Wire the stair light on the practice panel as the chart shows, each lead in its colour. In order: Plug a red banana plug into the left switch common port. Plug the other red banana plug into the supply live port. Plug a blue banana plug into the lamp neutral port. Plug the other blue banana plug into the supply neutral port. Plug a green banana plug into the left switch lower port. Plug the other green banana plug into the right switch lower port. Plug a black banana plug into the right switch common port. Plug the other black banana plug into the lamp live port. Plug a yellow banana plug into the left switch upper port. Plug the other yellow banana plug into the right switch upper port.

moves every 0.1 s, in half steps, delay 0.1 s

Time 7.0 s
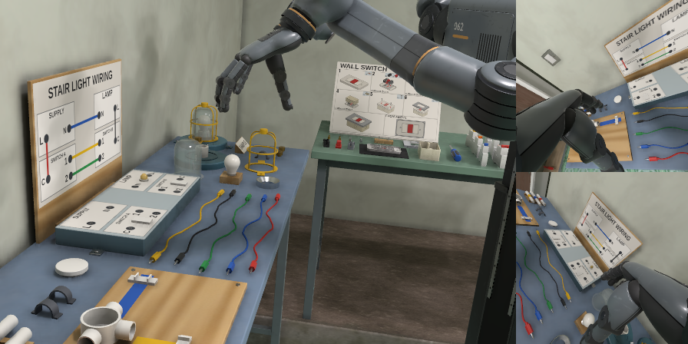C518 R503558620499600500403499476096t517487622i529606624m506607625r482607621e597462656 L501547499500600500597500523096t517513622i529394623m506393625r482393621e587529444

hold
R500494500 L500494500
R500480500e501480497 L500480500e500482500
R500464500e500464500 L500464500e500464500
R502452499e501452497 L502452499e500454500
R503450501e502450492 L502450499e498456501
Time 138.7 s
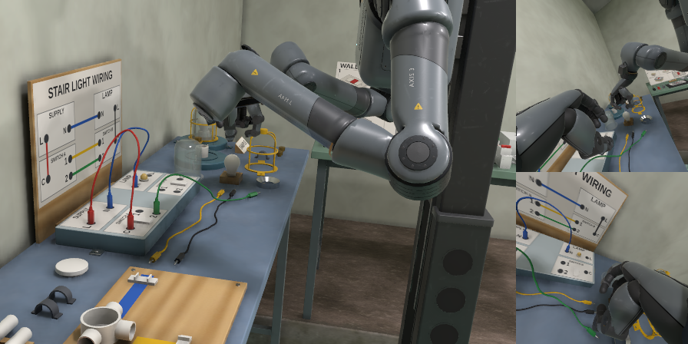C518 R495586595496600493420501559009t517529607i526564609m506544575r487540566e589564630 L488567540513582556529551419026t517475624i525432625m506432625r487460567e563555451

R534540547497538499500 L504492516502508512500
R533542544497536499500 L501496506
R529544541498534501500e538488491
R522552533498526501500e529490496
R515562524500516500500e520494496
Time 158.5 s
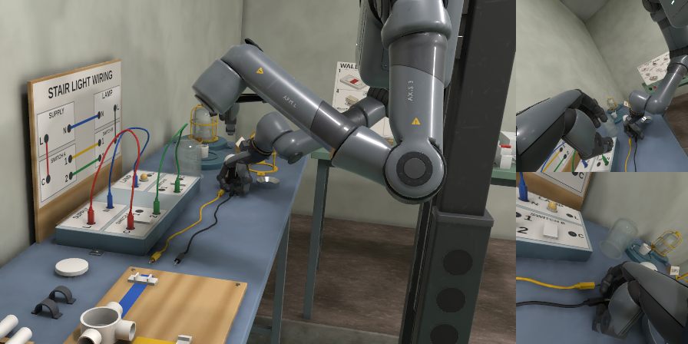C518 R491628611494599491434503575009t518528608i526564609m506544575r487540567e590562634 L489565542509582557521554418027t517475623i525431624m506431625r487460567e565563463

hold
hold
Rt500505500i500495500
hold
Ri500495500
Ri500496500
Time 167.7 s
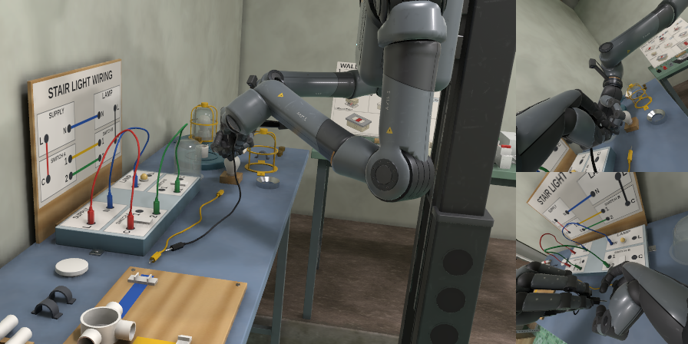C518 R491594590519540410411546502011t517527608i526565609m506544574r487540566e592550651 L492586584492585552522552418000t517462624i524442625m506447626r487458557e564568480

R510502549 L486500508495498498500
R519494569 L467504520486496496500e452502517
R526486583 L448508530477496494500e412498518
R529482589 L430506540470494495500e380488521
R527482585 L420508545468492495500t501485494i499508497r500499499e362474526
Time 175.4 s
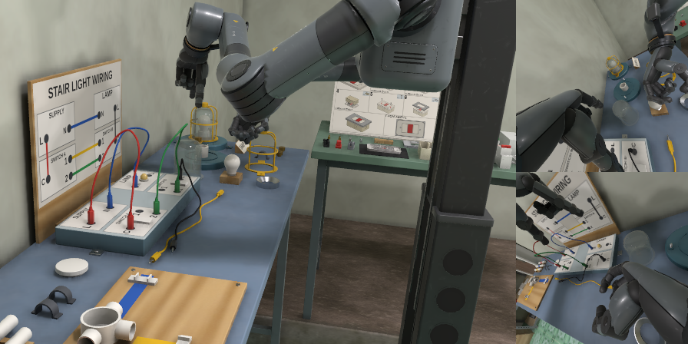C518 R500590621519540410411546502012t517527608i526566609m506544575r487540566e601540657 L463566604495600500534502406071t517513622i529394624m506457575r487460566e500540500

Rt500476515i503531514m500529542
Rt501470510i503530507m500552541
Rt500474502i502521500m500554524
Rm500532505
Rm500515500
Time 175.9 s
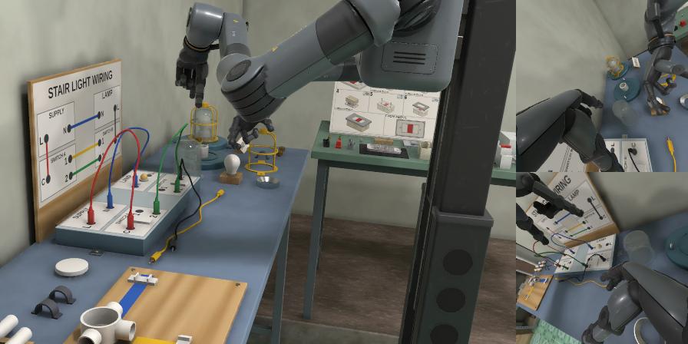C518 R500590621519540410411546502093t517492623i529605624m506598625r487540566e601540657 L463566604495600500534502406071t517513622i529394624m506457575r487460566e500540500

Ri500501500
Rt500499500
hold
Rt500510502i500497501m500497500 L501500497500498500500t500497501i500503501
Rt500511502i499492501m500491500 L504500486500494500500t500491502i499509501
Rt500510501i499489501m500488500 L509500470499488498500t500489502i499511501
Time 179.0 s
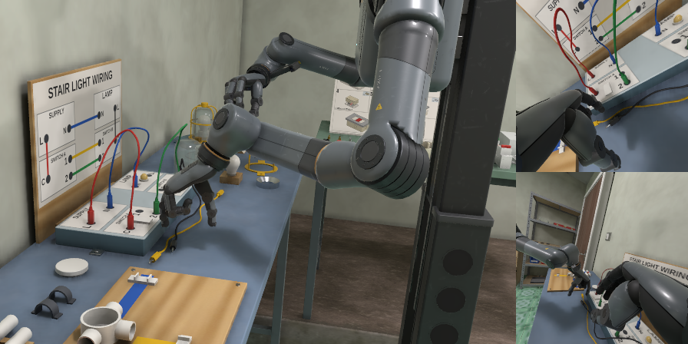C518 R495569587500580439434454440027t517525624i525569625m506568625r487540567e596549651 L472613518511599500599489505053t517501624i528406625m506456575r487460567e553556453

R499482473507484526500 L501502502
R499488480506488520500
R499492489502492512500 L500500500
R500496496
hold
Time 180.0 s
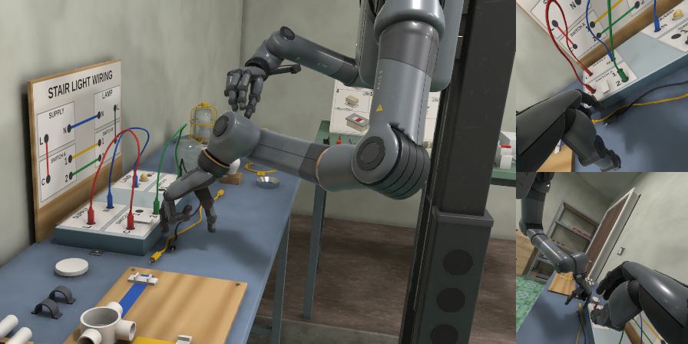C518 R495565581491582443454446430027t517525624i525569625m506568625r487540567e592551650 L472616518511599500599489504053t517501624i528406625m506456575r487460567e553557453

L502524499
L504518500
L514510501
L523502501
L528500501
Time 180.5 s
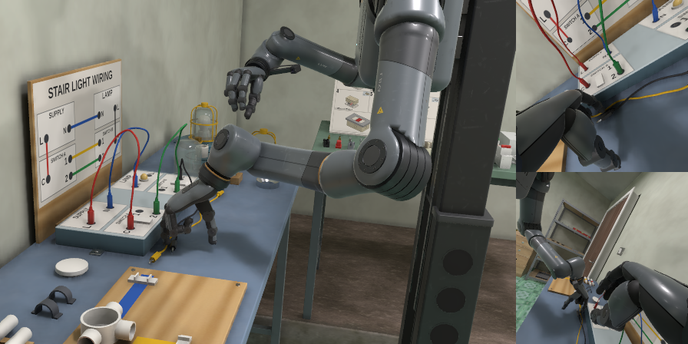C518 R495565581491582443454446430027t517525624i525569625m506568625r487540567e592551650 L474622518511599500599489505053t517501624i528406625m506456575r487460567e555558455

L529500503
L524500503e512496493
L519500501i500501500e508496494
Le505498497
hold
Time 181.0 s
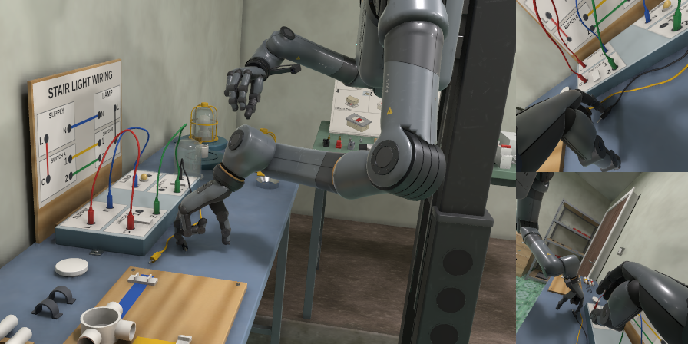C518 R495565581491582443454446430027t517525624i525569625m506568625r487540567e592551650 L480622518510599500599490505053t517501624i528406625m506456575r487460567e559557453

L500500500
hold
L500500500500498500500t500497500
Lt500493497
L497500499501496502500t500489490
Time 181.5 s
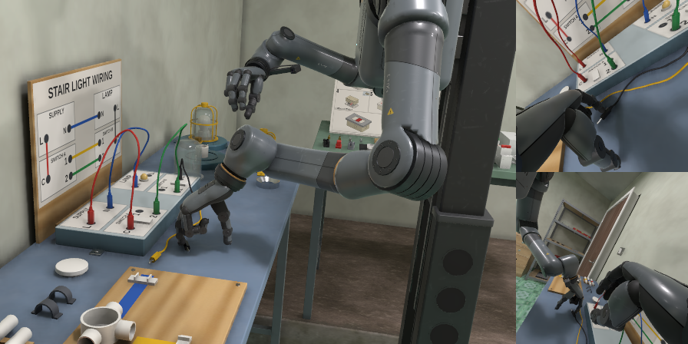C518 R495565581491582443454446430027t517525624i525569625m506568625r487540567e592550650 L481622518510599500599490505052t517500624i528407625m506456575r487460567e559557453

L495500498501494502500t500487485
L490498498502492504500t500490487
L487496498504490503500t500491493
L489498497504488503500t500490498
L490500498502488504500t500492500i500501500
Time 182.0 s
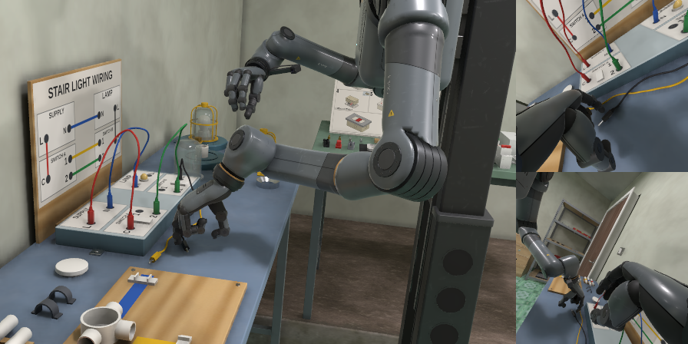C518 R495565581491582443454446430027t517525624i525569625m506568625r487540567e592550650 L479622518508600502599491511034t517483608i528407625m506456575r487460567e560558454

L490498498502490504500t500496499i499512501m500500499r500500499
L488496499505490504500t500502500i500502500m500499500r500501500
L488498499505490504500t500501500i500505493r500500501
L490498498502488504500t500499500i500507485r500500501
L490498498502488504500i499510485
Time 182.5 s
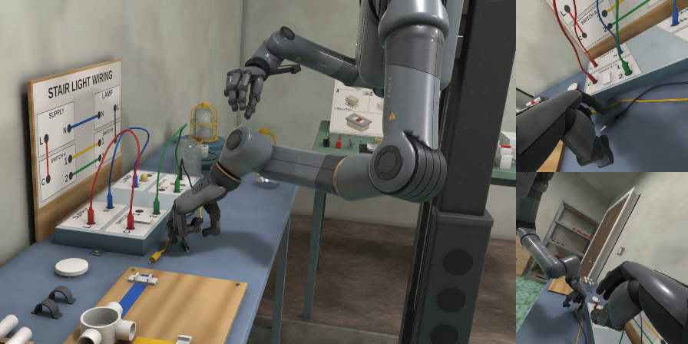C518 R495565581491582443454446430027t517525624i525569625m506568625r487540567e592550650 L475621518505600506598494521026t517477607i527413624m506456575r487460567e561560457

L488500499504490503500t500499500i499509491m500501500
L488500499504490503500i499510497
L490498498502490504500t500505500i499511499
L492498498502490504500t501497499i500506498m500500499r500500498
L495500498t502485495i499512494m500500497r500500497
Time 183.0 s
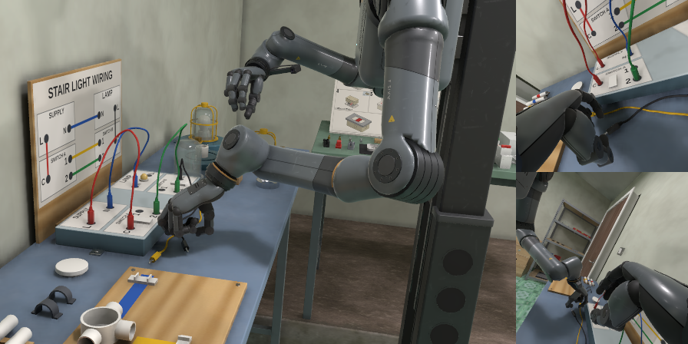C518 R495565581491582443454446430027t517525624i525569625m506568625r487540567e592550650 L472621518501600509595496531016t517477607i526431609m506456575r487460567e561561460

L497502499501498502500t500498500i500502501m500499500r500499500
L498502501t499501502m500500501r500500501
L500502500t499502501i500501501m500500501r500500501
Lt501490496i499511495m500500497r500500498
Lt500501500i500499500m500500501r500500501
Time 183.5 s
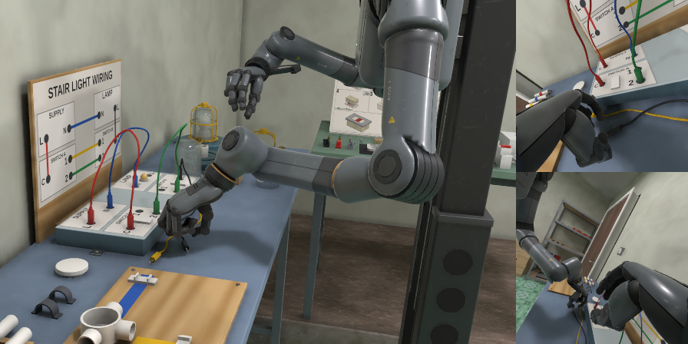C518 R495565581491582443454446430027t517525624i525569625m506568625r487540567e592550650 L471621518500600510594497533008t517472607i525437608m506456574r487460566e561562461

Lt500503502r500500501
Lm500500502
L500502500500498500500i500497501
L500504500500492500500i500499501
L501506502500484500500
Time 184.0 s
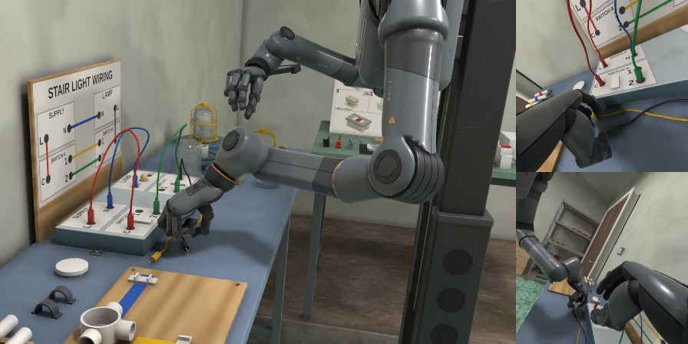C518 R495565581491582443454446430027t517525624i525569625m506568625r487540567e592550650 L471621517500600510594497534009t518471608i526436608m506456575r487460567e561562461

L501512502500476500500e500512525
L501516502500470500500e498514530
L501516502500474500500
L500518500500482500500
L500522500500490500500
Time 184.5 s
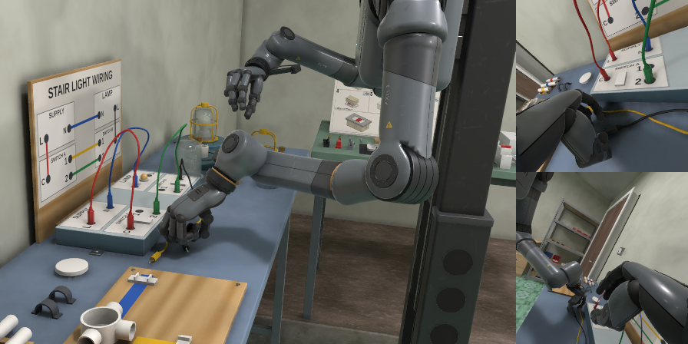C518 R495565581491582443454446430027t517525624i525569625m506568625r487540567e592551650 L472625518497599510585497553009t518472608i526436609m506456575r487460567e561565468

L500522500
L500518500
L500512500
L500506500
hold
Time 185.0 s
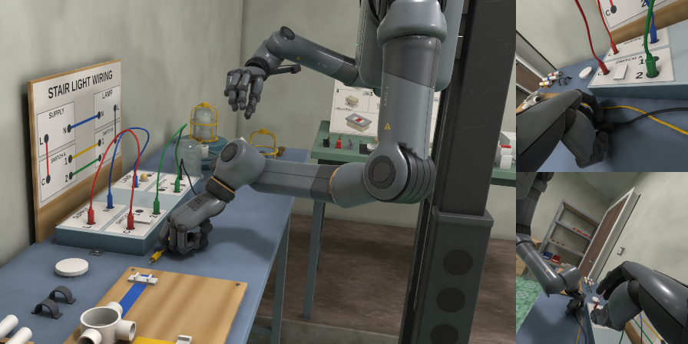C518 R495565581491582443454446430027t517525624i525569625m506568625r487540567e592551650 L471629518497599510582497557009t518472608i526436609m506456575r487460567e561566470

Lt500501500
hold
Lt500497500i500502500
Lt500495500i500504500
hold
Li500504501
Li500504501
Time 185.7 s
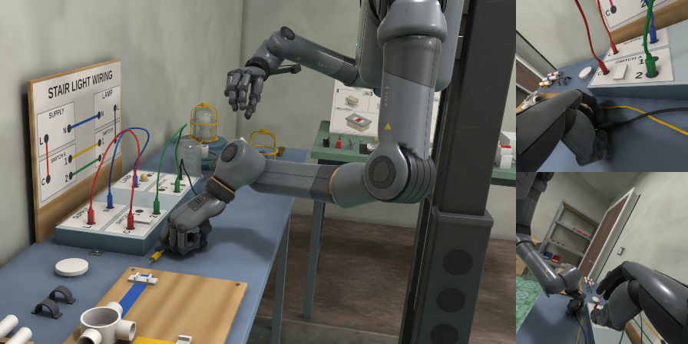C518 R495565581491582443454446430027t517525624i525569625m506568625r487540567e592551650 L471629518497599510582497557004t517468607i525440608m506456575r487460567e561566470

Lt500498501i500504501
Lt500502500i500500501
Lt500499499i500501499m500500499r500500499
Lt501496497i500504497m500500497r500500497
Lt501493497i500506497
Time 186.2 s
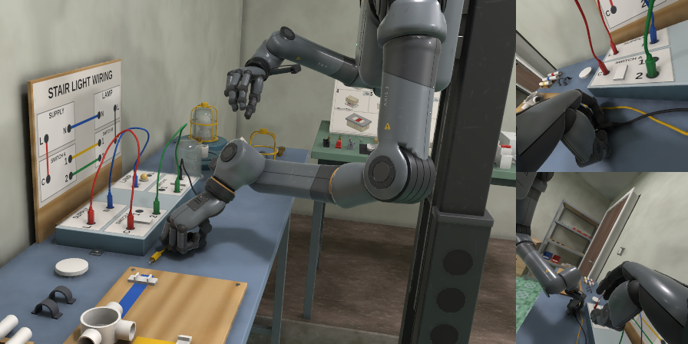C518 R495565581491582443454446430027t517525624i525569625m506568625r487540567e592551650 L471629518497599510582497557002t517468607i525442608m506456574r487460566e561566470

Lm500500497r500500497
Lt501494498i500506498m500500497r500500497
Lt501494498m500500497r500500497
L502500499m500500497r500500497
L502494499t501493498m500500497r500500497
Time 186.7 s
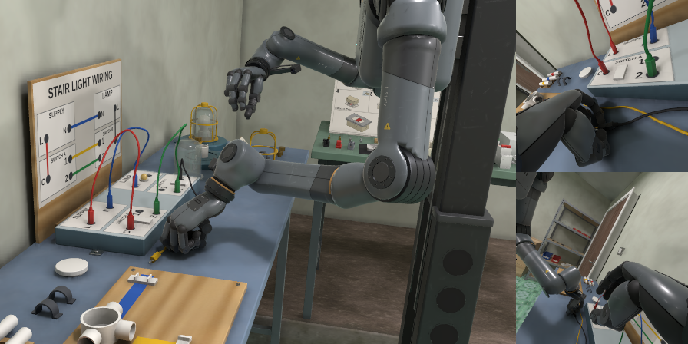C518 R495565581491582443454446430027t517525624i525569625m506568625r487540567e592551650 L471629518497599510582497557000t517466606i525444608m506456569r487460561e561566470

L502486499t501495499i500504499m500500497
L500476500
L500466500m500499498r500498499
L503456501t501495498i499506497
L504452503505504497500t501496499i500504498m500500501r500499501
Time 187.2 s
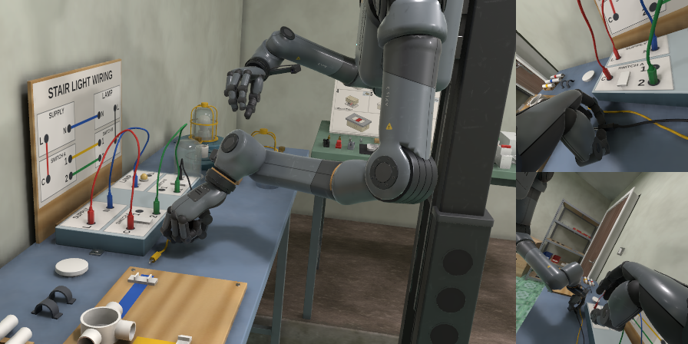C518 R495565581491582443454446430027t517525624i525569625m506568625r487540567e592551650 L472623518497599510582497557000t517466607i525444609m506455565r487458558e562566470

L505454504512508496500e503492480
L506460508520512494500i500504498m500501502r500501502
L508470511526514493500t502495498i500505498
L509474513530516493500t502494497i500506497
L512476514532518492500t502493497m500499499r500499499
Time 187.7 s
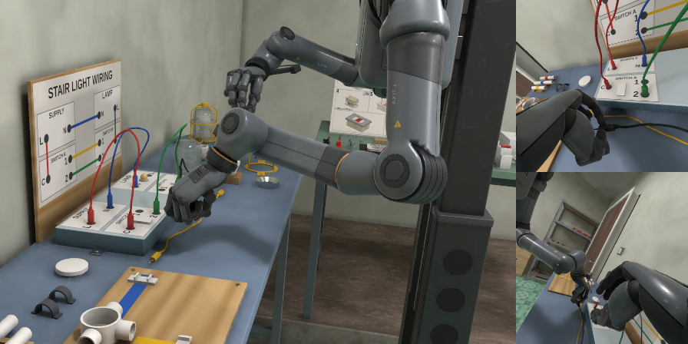C518 R495565581491582443454446430027t517525624i525569625m506568625r487540567e592551650 L474613521503596526587484547000t517466607i525444609m506456567r487459560e564564465

L511476517532518492500i499507496m500499498r500499498
L510478515532518492500
L509478513532518492500t502492497m500500498r500500498e503482467
L510478515532518492500
R501500497 L510478515532518492500
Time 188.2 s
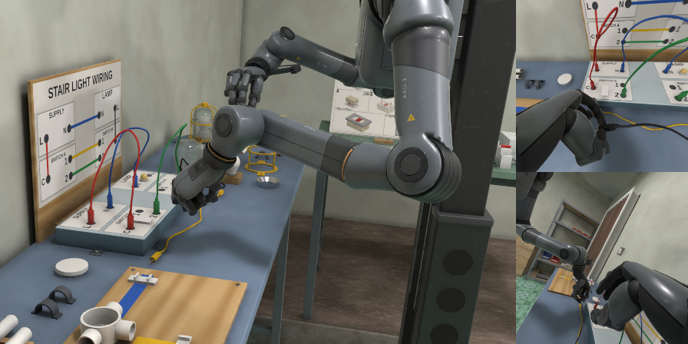C518 R495565581491582443454446430027t517525624i525569625m506568625r487540567e592551650 L477606526517584552591467524000t517466607i525444609m506455565r487458557e567560457

R500500491 L511478517534518491500
R497502472 L511478517534518491500
R491506448 L511478517532518492500
R485508422 L510478515532518492500
R483510405 L510480515533518489500
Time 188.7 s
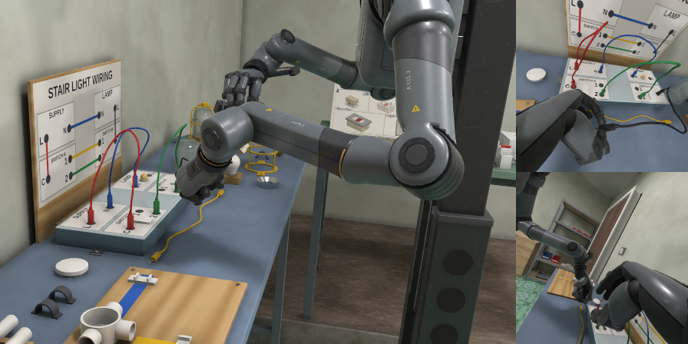C518 R493566573491582443454446430027t517525624i525569625m506568625r487540567e590552650 L481599531533563570590457497000t517465608i525444609m506455564r487458557e566556451

R484510402 L510482515531518490500
R487510407 L508482516528516494500
R490506430 L507484512522512495500
R493502458 L505490509513508495500
R497502481 L503494505
